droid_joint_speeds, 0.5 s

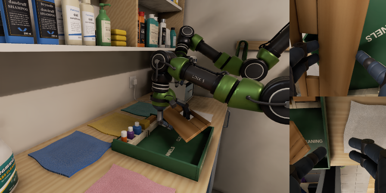R joints -3 27 94 44 -113 112, 598 -129 222, 0 -1 -100, 3 -100 1, 35, tips 0 -27 145, 12 25 146, -12 25 146. L joints -9 20 87 -4 -104 -130, 527 92 119, -42 -39 -82, 61 54 -58, 57, tips 0 37 145, 12 -37 146, -12 -37 146. Torso joints 757. Base. Camera 371 696 386, 43 -86 -27, -89 -45 2

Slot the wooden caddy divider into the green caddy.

[-0.16, 0.01, 0.06, -0.02, 0.06, 0.19, 0.72, 0.000, 0.000, 0.000, 0.000, 0.000, 0.000, 0.000, 0.000, 0.000, 0.18, 0.01, -0.12, 0.37, -0.07, 0.28, 0.67, 0.000, 0.000, 0.000, 0.000, 0.000, 0.000, 0.000, 0.000, 0.000, 0.000, 0.000, 0.000, 0.000]
